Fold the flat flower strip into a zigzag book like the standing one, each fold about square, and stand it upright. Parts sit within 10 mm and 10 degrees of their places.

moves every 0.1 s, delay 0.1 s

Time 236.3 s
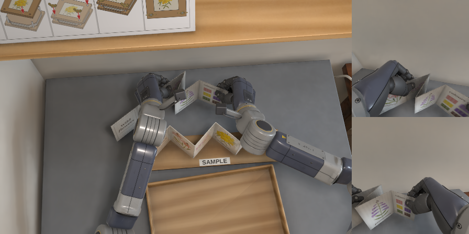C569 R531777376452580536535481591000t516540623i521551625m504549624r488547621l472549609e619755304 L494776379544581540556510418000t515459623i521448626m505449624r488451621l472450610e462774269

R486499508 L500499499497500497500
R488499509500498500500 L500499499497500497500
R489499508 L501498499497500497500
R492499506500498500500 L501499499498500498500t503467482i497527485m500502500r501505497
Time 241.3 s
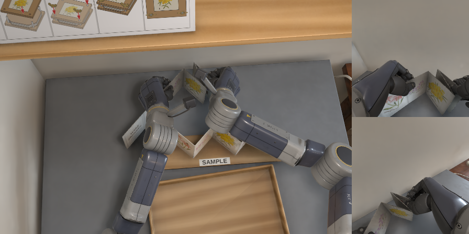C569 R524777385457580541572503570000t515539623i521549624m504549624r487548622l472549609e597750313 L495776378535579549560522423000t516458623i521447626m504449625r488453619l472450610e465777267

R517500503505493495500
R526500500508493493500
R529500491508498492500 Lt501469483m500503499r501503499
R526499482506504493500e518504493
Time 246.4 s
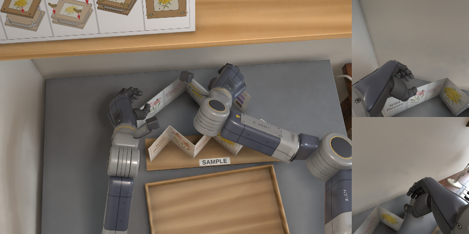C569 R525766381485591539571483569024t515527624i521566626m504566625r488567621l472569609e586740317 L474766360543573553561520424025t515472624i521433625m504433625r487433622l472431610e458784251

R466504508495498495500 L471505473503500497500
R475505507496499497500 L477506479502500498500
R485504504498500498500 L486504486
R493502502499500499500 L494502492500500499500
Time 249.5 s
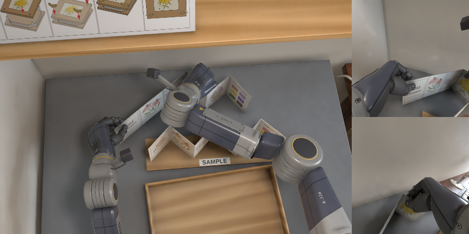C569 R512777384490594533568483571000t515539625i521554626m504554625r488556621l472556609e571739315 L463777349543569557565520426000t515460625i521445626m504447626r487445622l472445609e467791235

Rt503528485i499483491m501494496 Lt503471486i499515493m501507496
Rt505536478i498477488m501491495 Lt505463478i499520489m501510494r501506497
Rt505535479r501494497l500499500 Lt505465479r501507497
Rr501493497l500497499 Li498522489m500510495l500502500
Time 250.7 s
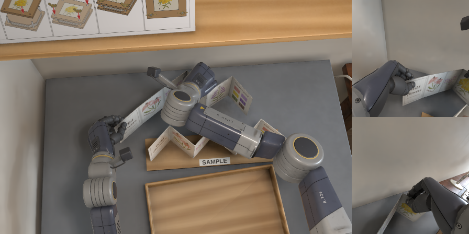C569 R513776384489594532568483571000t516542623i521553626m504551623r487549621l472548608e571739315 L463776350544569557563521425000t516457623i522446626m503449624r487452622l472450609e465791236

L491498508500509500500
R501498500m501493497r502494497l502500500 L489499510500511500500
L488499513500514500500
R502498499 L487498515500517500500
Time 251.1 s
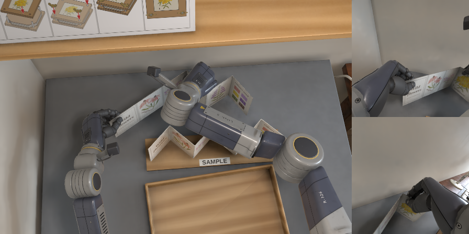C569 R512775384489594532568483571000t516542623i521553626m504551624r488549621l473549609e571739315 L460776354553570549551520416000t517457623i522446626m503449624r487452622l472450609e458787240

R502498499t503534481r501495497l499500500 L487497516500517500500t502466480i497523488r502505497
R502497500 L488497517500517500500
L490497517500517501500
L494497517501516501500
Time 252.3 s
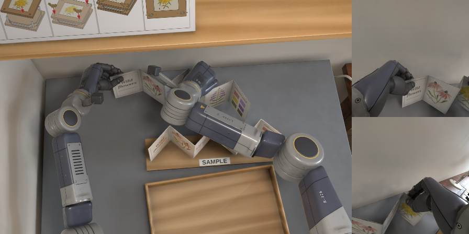C569 R513775384489594532569483571000t516543623i520555626m504551624r488547620l473549609e571738315 L464775388563570533527520406000t516457623i520446625m503449624r487452621l472450609e447763270

R501499499499500501500 L540499516499495499500
R501499499498500502500 L536499509498497499500
R502499499499500502500 L526499502
Rt501532482i498473486 L515498499499499500500
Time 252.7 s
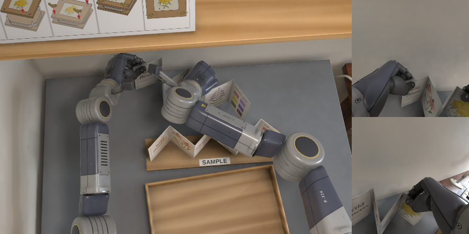C569 R513775384488594531569486571000t516543623i520555626m504551624r488547620l473549609e571738315 L477775393563570535532518407000t516457623i520446625m503449624r487452621l472450609e452763274

R501499499500500501500 L507499498
R500499499
L501499499500500499500
hold
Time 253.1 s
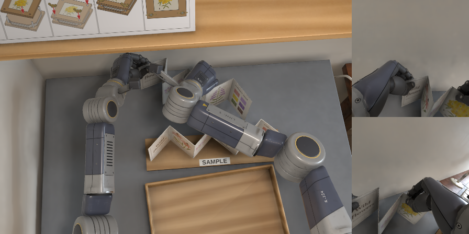C569 R513775384487594531569486571000t516543623i522554626m504551624r487548620l473549609e572738315 L480775393562570535532517407000t516457623i520446625m503449624r487452621l472450609e453763274

hold
hold
R501499498498500502500 L507499498498500499500
R501499498497500503500 L513499496496499498500
R502500499496499504500 L519499493495499498500
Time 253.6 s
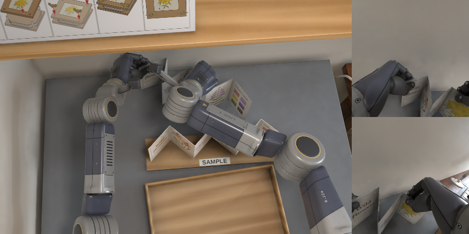C569 R513775384486595529569488571000t516543623i522554626m504551624r487548620l473549609e572738315 L481775393563570534532516407000t516457623i520446625m503449624r487452621l472450609e453763275

R502500499496499506500 L522499490494499497500t501467481i499524487m502510495r501503499
R501499499496500506500 L521499488493499497500e500499501
R501499499496500505500 L517499487493499498500
R501499499496500505500 L511499488495499498500
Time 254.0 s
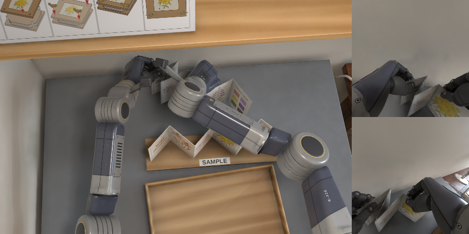C569 R513775384479595524569497572000t516543623i522554626m504551624r487548620l473549609e574739316 L489775389565570528534506406000t516457623i521446625m504449624r488451621l472450609e454764275

R501500499497500504500 L509499489496499498500
hold
Rt500532482r501497499 L504500497499500499500
hold
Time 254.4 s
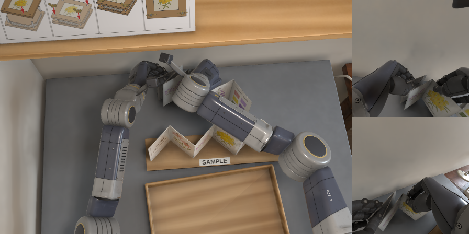C569 R513775384474595519569504572000t516543624i522554626m504551624r487548620l473549609e575739316 L492775385566571526536500407000t516457623i521446625m504449624r488452621l472450609e453765274

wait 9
Ri497473485
hold
hold
L502499500
R499499499501499500500 L499499503502500500500t500466481m501508496r500501499
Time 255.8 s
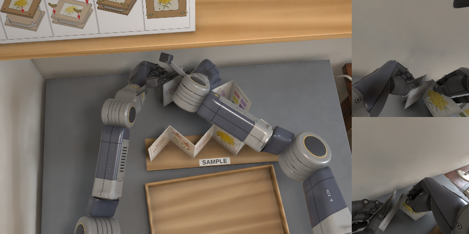C569 R513775384474595519570504572000t516543624i521554626m504551624r488548621l473549609e575739316 L493775385566571525536499407000t516458623i521446625m504449624r488452621l472450609e453765274

R499499498502499498500 L495500506503498501500
R499499498503500496500 L486500509505496502500
R499499498505500495500 L477499510507493503500
R500499498506500494500 L470499505507491503500
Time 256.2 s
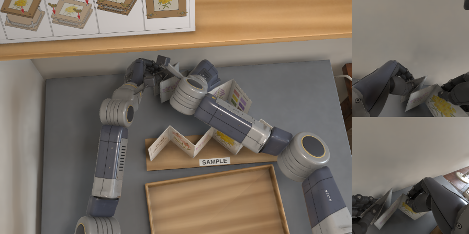C569 R513775384478595523569499572000t516542624i521553626m504551624r488548621l473549609e574739316 L488775389563570532540506409000t515458624i521447625m504449625r488451621l472450609e454765274

R500499498505500494500 L469499498507490504500
R500499498504500495500 L470499490506489504500
R500499498504500495500 L475499485505490503500
R501500498503500496500 L482499486504492503500
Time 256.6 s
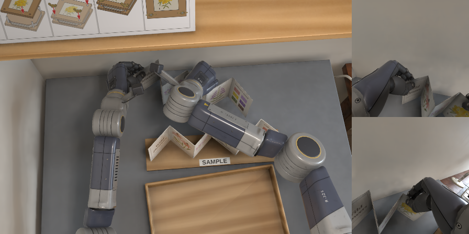C569 R513775384486595530568488572000t516542624i521553626m504551624r488549621l473549609e572739315 L474775388553570548553516417000t515457624i521446625m504449625r488451621l472450609e452770268

R501500499502500498500 L490500490503494502500e499507490
L496500495e498502496
Rt500532482r501495497 L500499498500499500500
L501499499
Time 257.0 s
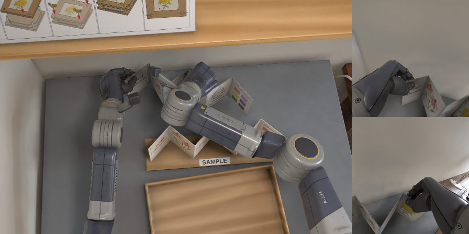C569 R513775384489594532568484571000t516542624i521553626m504551624r488549621l473549609e571739315 L469775384548569554559520422000t515457624i521446625m504449625r488451621l472450609e452774263

hold
hold
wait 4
R501501499 L498502497501501501500
R501503498501500499500 L494504494501502500500
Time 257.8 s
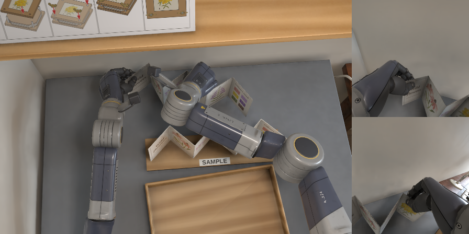C569 R513775384489594532568484571000t516542624i521553626m504551624r488549621l473549609e571739315 L470775384548569554559520422000t515457624i521446625m504449625r488451621l472450609e452774263

R500505498 L492505493501502500500
R500506498 L493505494501501500500
R501504498501500500500 L496504496501501500500
hold
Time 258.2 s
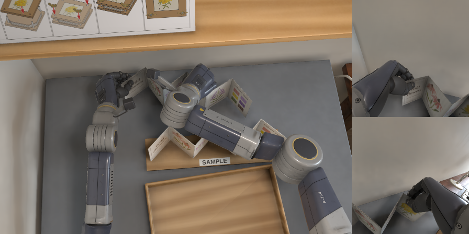C569 R512777383490594533568483571000t516542624i521553626m504551624r488549621l473549609e571741315 L466777382549568554557521421000t515457624i521446625m504449625r488451621l472450609e451775259

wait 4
L501500499
hold
hold
Rt499517493i499486494m500497499r501498499 Lt499482493i499513495m500505498r500501500
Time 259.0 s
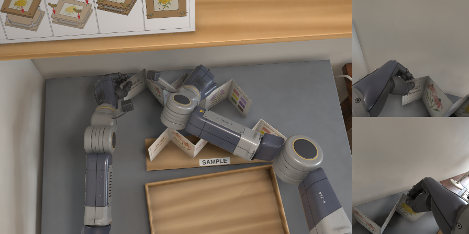C569 R512777383489594533568482571000t516542624i521553626m504551624r488549621l473549609e571741315 L466778382550568554556522420000t515457624i521446625m504449625r488451621l472450609e451775259

Rt500501500i500499500m500499500r500499500 Lt500501500i500501500m500501500r500501500
Rt500499500i499502500m500501500r500501500l500502500 Lt500501500i500499500m500499500r500499500l500498500
Rt500498500i499503500m500503500r500503500l500503500 Lt500502500i500498500m500497500r500497500l500497500
Rt500497499i500503499m500504499r500505500l500504500 Lt499503499i500496499m500496499r500495500l500495500
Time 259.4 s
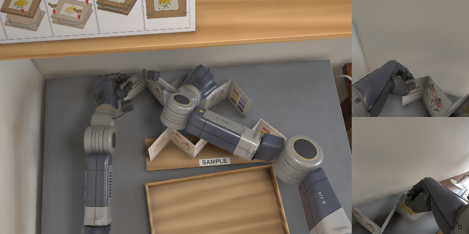C569 R512777383489594533568482571000t516540624i521555626m504552625r488550621l473550609e571741315 L466778382550568554556522420000t516460624i521444626m504448625r487450621l472449609e451775259

Rt499493500i500507500m500507500r500508500l499508500 Lt499507500i500493500m500492500r500492500l500492500
Ri500505500m500506501r500508500l499510500 L501499499t499507500i500494500r500491500l500489500
Rm500505501r500508500l499509501 Li500498500r500493500l500492500
Rl500506501 Lm500498500r500496500l500495500
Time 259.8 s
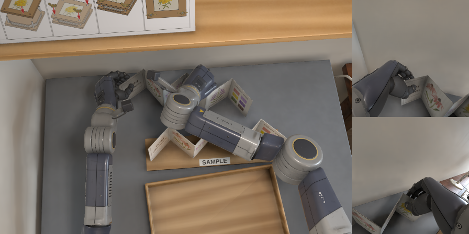C569 R512777383490594533568482571012t515534624i521561626m504560625r488558621l472559609e571741315 L466778382550568554556521420013t515466624i521438625m504440625r487441621l472439609e451776259

Rt500499500
R501496499t500497500i500502499m500503500r500503500l500504500 L501496499t500503500i500498500m500497500r500497500l500497500
R501491499l500503500 L501490499l500497500
R501481497t500492500i500508500m500508500r500507500l500508500e499487504 L501480497t500509500i500491500m500491500r500491500l500491500
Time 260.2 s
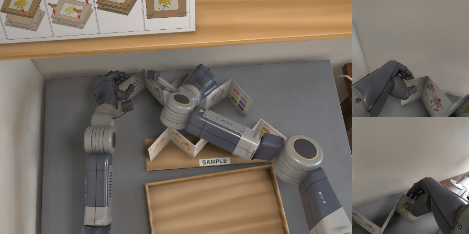C569 R512776383490594533568482571016t515531624i521562625m504563625r488563621l472565609e571741315 L466777382549568554556522420017t515469624i521438625m504437625r487437621l472435609e451775259

R502469493t500492500i500508500m500508500r500508500l500508500e500484505 L502469493i500492500r500492500
R503463484t500492500i500507500m500507500r500507500l500507500e504487504 L502463485t500507500i500493500m500493500r500493500l500493500
R503463473t500490500i500510500m500510500r500510500l500510500e505488504 L503462473t500510500i500491500m500491500r500491500l500491500
R503465467t500493500i500507500m500506500r500506500l500506500 L503465467t500507500m500493500l500493500
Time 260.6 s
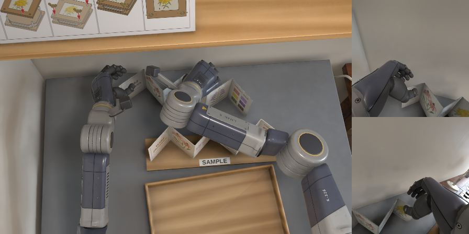C569 R513763378489594534568482571034t515523624i521571625m504571625r488572621l472574610e572735316 L466764377549568554557522420034t515477624i521429625m504428625r487428621l472426610e449773260

R503469467t500489500i499511500m500511500r500511500l500510500 L503469467t500511500i500489500m500489500r500489500l500490500
R503476474t500494500i499505500m500505500r500505500l500505500 L503476473t500506500i500495500m500495500r500495500l500495500
R502484483t500492500i500507500m500507500r500507500l501504500 L502484482t500508500i500493500m500493500r500493500l501496500
R501492490l500504500 L502492491l500497500
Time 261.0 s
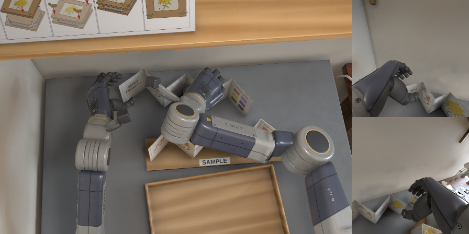C569 R514751366489593534568482571054t515512624i521582625m504582625r488582621l472584610e574731318 L467752365549568554557522421055t515488624i521418625m504418625r487418621l472415610e446774257

R501497495t500497500 Lm500497500
hold
Rl500501500 L501499499
Rl500502499
hold
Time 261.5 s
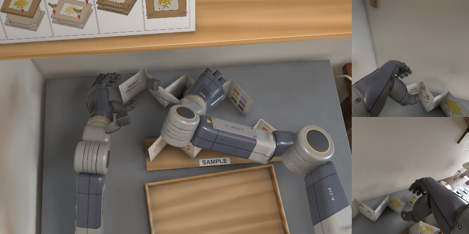C569 R514750364490594533568482571062t515508624i521585625m504585625r488586621l472588610e574731318 L467750363549568554556522420063t515492624i521414625m504415625r487414621l472412610e446774256

hold
L501498499
Rl499503499
hold
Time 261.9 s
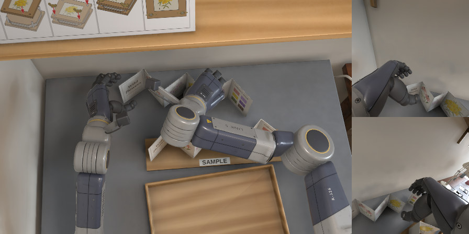C569 R514750364490594533568482571062t515508624i521585625m504585625r488586621l473587610e574731318 L467750363549568554556522420063t515492624i521414625m504415625r487414621l472412610e446774256

hold
hold
hold
hold
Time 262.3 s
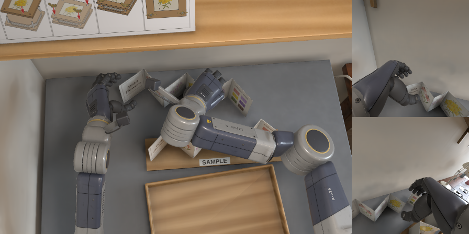C569 R514750364490594533568482571062t515508624i521585625m504585625r488586621l473587610e574731318 L467750363550568554556522420063t515492624i521414625m504415625r487414621l472412610e446774256

hold
hold
hold
hold
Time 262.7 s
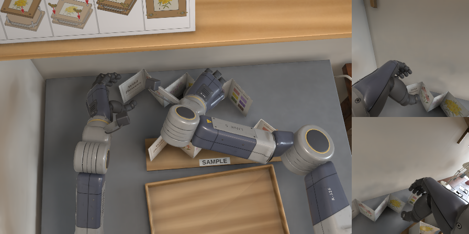C569 R514750364490594533568482571062t515508624i521585625m504585625r488586621l473587610e574731318 L467750363549568554556522420063t515492624i521414625m504415625r487414621l472412610e446774256

done
